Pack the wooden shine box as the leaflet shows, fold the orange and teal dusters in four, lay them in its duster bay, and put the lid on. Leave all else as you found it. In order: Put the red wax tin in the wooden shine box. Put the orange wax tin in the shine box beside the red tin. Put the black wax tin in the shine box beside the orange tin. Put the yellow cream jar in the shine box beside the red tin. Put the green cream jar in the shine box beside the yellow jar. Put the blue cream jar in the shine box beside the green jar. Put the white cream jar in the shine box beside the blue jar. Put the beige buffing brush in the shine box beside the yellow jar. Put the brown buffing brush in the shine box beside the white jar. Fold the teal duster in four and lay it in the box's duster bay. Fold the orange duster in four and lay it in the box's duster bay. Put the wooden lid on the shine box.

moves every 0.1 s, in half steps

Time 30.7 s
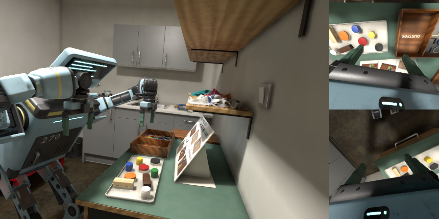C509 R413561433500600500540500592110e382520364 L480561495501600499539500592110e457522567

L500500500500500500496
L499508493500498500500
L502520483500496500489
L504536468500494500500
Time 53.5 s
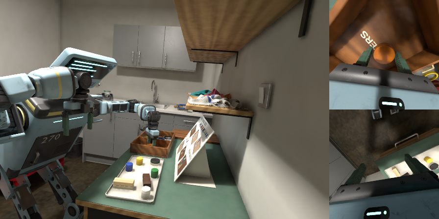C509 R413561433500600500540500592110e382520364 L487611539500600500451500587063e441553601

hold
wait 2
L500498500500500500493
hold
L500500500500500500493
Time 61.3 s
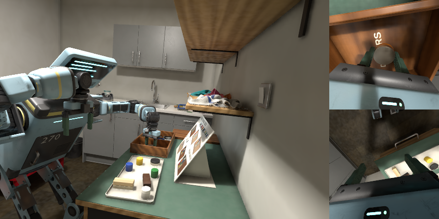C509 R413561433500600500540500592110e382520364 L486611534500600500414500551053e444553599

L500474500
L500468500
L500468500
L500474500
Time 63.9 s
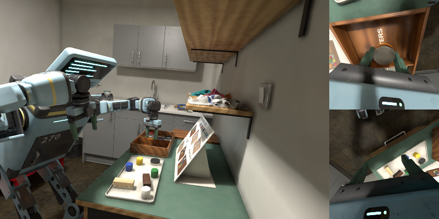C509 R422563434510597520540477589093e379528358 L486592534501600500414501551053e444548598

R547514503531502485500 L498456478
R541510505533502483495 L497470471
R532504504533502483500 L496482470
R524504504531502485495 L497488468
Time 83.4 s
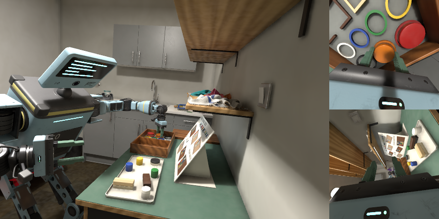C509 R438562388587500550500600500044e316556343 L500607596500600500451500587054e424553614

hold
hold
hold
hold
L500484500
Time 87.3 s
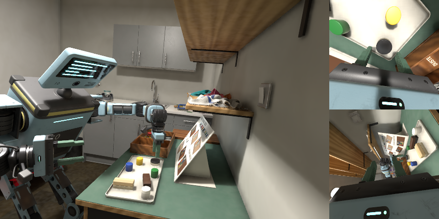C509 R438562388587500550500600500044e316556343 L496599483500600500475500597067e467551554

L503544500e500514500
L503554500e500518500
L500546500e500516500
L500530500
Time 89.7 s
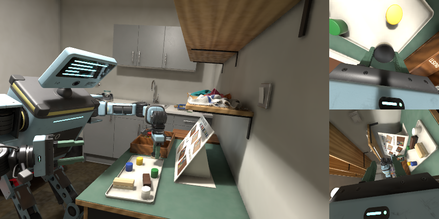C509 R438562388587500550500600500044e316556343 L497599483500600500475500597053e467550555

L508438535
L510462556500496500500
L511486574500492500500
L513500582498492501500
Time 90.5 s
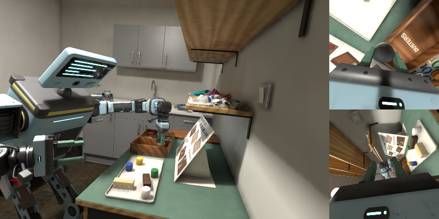C509 R438562388587500550500600500044e316556343 L502590512500600500467500594053e460547576

L515498581500492500500
L515498581500492500500
L515500581500494500500
L515500584500494500500
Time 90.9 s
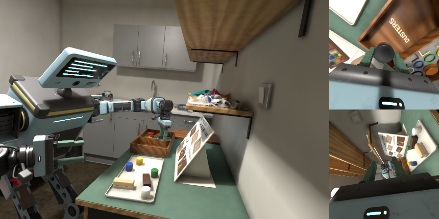C509 R438562388587500550500600500044e316556343 L506590530500600499462501593053e454548586

L516500583503492500500
L515500581503492500500
L515500581500494500500
L515500581500494500500
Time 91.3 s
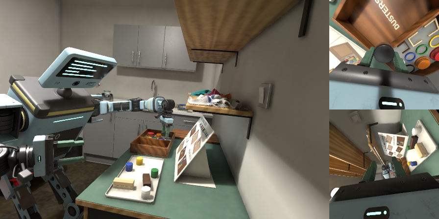C509 R438562388587500550500600500044e316556343 L509590547500600500457500590053e448549594

L515500581500494500500
L515500581502494499500e479496525
L515500581502492499500e481494521
L515498581500492500500
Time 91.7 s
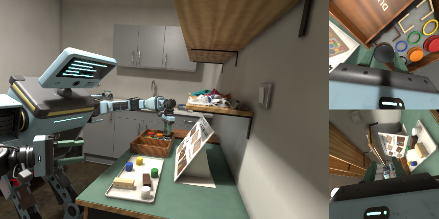C509 R438562388587500550500600500044e316556343 L512590565500600500453500588053e444549599

L515498581500494500500
L515500581500494500500
L515502581502492499500
L515512578502492499500
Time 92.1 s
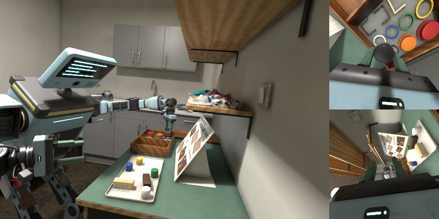C509 R438562388587500550500600500044e316556343 L516591583500600500448500586053e442550601

L512524568
L507542543500498500500
L502552519
L501546504
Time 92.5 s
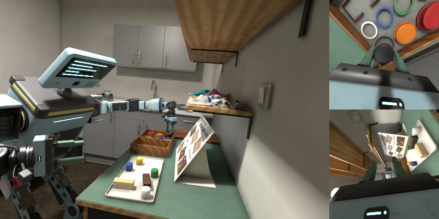C509 R438562388587500550500600500044e316556343 L517599593500600500446500584053e441552601

L500532500
L500516500
hold
hold
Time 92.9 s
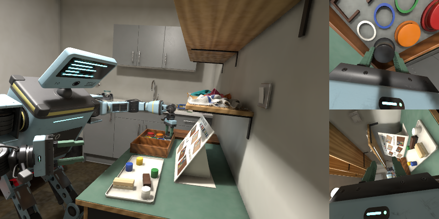C509 R438562388587500550500600500044e316556343 L518603593500600500446500584053e441553602

hold
L499504498
L499510498
L499516498
L500518500
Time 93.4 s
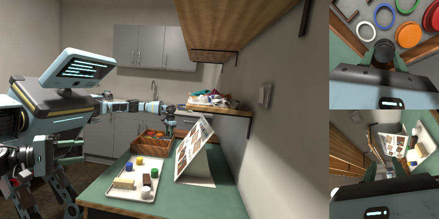C509 R438562388587500550500600500044e316556343 L517605592500600500446500584053e441553602

L500516500
L500510500
hold
L500506500
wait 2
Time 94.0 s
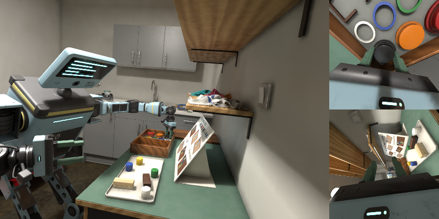C509 R438562388587500550500600500044e316556343 L517607593500600500446500584053e441554602

L500506500500500500510
L500506500500500500504
hold
hold
hold
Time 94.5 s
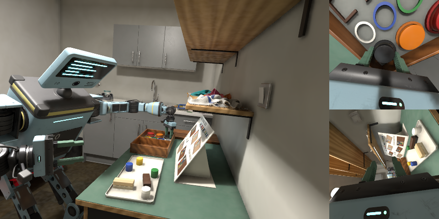C509 R438562388587500550500600500044e316556343 L517607592501600500446501584057e440554602

hold
L500484500
L500462500
L498434491
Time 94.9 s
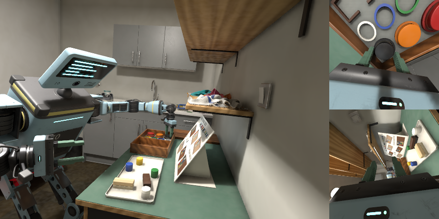C509 R438562388587500550500600500044e316556343 L517602592500600500446500584057e441553602

L493422479
L487440459500506500500e500480503
L477470438500514500500
L472490422501518502500
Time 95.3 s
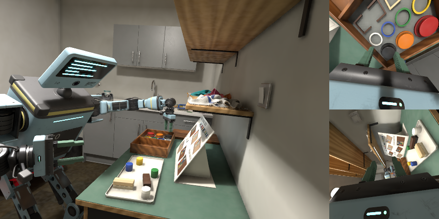C509 R438562388587500550500600500044e316556343 L514591582501600500452500588057e440550602

L469498412500518503500
L466500409498518501500
L467500410498518501500
L467500410498518501500
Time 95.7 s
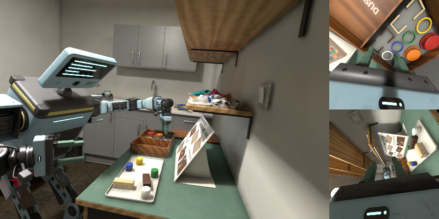C509 R438562388587500550500600500044e316556343 L507591563500600500464500593057e441550602

L468500407498518501500
L466500409500518500500e520492483
L468500407500518500497e522490477
L469500409498518501500
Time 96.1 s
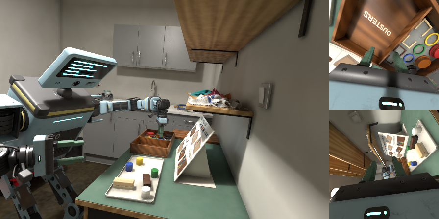C509 R438562388587500550500600500044e316556343 L499591543500600501477499597054e445549598

L469500409498518501500
L467500410498518501500
L467500410500518500500
L467500410500518500500e533492455
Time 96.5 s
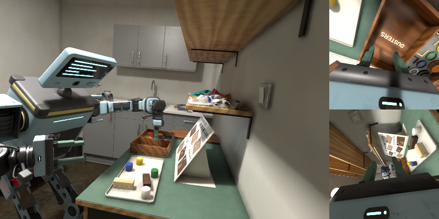C509 R438562388587500550500600500044e316556343 L492591523500600501491499600054e452549590

L468500407500518500500e531490453
L469500409498518501500e532492448
L467500410498518501500
L467500410500518500500
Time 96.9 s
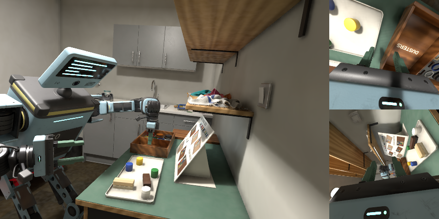C509 R438562388587500550500600500044e316556343 L485591504500600500504500600054e459547578

L467500410499518498500
L471502418499518498500
L474504428498518501500
L478514435498512501500e517498442
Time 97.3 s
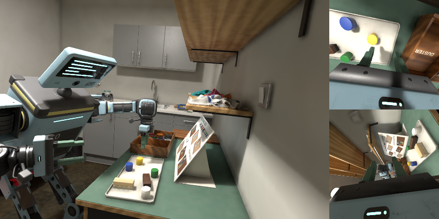C509 R438562388587500550500600500044e316556343 L479591487500600500517500599054e464547564

L477524441
L483528457
L488524473500500500500
L495514488
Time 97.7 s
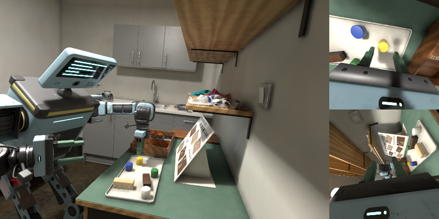C509 R438562388587500550500600500044e316556343 L475597479500600500518500598054e466548556

hold
hold
L499514498500500500497
L497528497500500500495
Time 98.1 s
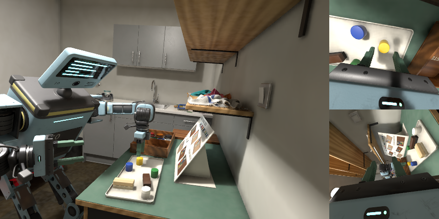C509 R438562388587500550500600500044e316556343 L475599478500600500518500598049e466549555

L496544495
L496552495
L497544497
L499528498
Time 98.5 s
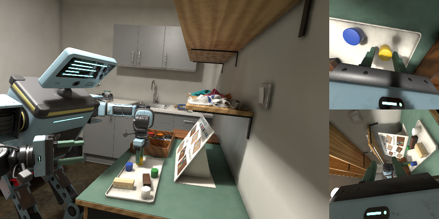C509 R438562388587500550500600500044e316556343 L475608477500600500518500598049e467554554

L499512498
hold
hold
L500500500500500500460
L500500500500500500460
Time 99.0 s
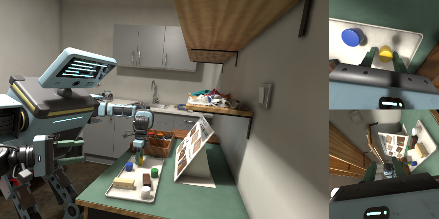C509 R438562388587500550500600500044e316556343 L475609477500600500518500598043e467555554

L500500500500500500460
L500500500500500500490
L500500500500500500490
L500500500500500500490
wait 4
L500482500
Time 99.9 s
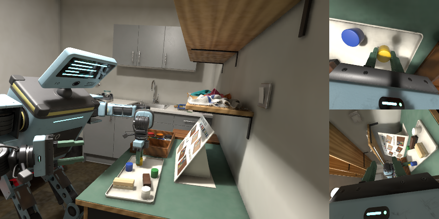C509 R438562388587500550500600500044e316556343 L475609477500600500518500598035e467555554

L502462499
L502438499
L500424503e498460501
L501426520e494456518
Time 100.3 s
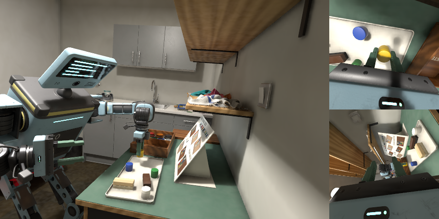C509 R438562388587500550500600500044e316556343 L475595478500600500518500598035e467549554

L500440541500498500500e491472536
L501466564500494500500e484488560
L501488580500492500500
L500498585501490502500
